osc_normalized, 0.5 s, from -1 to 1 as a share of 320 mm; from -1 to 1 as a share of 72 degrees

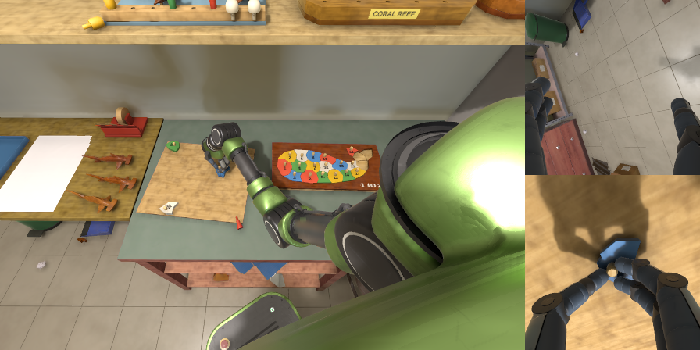R 666 -184 39, 0 0 -100, -86 -51 0, 6, tips 0 -13 145, 12 11 147, -12 8 147. L 188 526 2, 59 14 -80, -72 -36 -60, 126, tips 0 75 145, 12 -74 147, -12 -74 147. Base. Head -32 56. Camera 93 -37 819, 47 -30 -83, -53 -85 0

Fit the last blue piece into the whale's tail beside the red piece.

[0.002, -0.002, 0.029, 0.000, 0.000, 0.000, 0.98, 0.000, 0.004, -0.002, 0.000, -0.010, -0.002, 0.000, 0.003, -0.003, 0.000, 0.000, 0.000, 0.000, 0.000, 0.000, -1.00, 0.000, 0.000, 0.000, 0.000, 0.000, 0.000, 0.000, 0.000, 0.000, 0.000, 0.000, 0.000, 0.000, 0.000]
